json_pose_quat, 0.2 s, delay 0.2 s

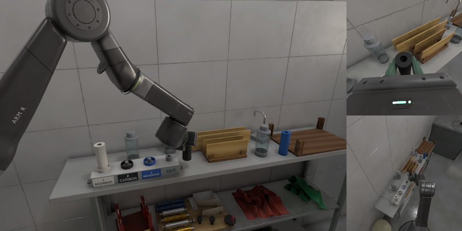R 444 -563 119, 73 -43 -53, -50 -86 0, 36. Base. Camera -281 -372 500, 92 -17 -34, -20 -98 -3
{"arm": {"position": [0.444, -0.563, 0.119], "rotation": [0.127, 0.844, -0.227, 0.468], "gripper": 0.036}, "base": [0.000, 0.000, 0.000]}

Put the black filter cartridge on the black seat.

{"arm": {"position": [0.443, -0.490, 0.172], "rotation": [0.098, 0.857, -0.175, 0.474], "gripper": 0.028}}
